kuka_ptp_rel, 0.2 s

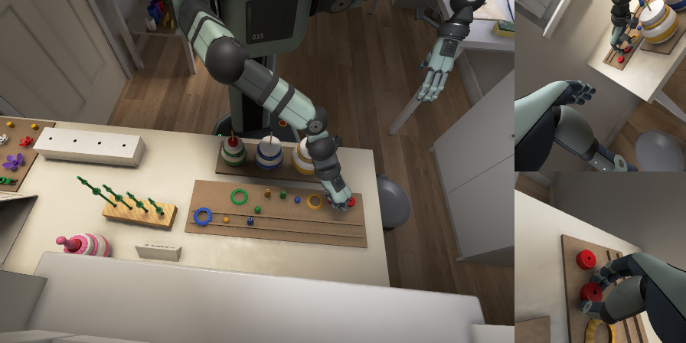R joints 103 -5 53 68 36 5 -34, 598 74 769, 1 0 -100, 91 42 1, 22, tips 12 20 104, 20 55 105, 5 55 105, -8 34 51. L joints 160 87 54 119 80 -17 -82, 398 353 961, 0 0 -100, -86 51 0, 81, tips 12 21 97, 18 -100 98, 4 -100 99, -10 -101 95. Torso joints 618. Base. Camera 817 -226 1478, -45 14 -88, 25 97 2

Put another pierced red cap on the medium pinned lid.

R: PTP_REL {A1 3.90, A2 2.09, A3 1.31, A4 4.43, A5 1.57, A6 -0.76, A7 0.96}
R: GRIP(7.3)
R: SET_ring({ring_x 0.0, ring_y 0.0, ring_z -1.9})
L: PTP_REL {A1 0.13, A2 0.09, A3 0.11, A4 0.19, A5 0.16, A6 -0.02, A7 0.11}
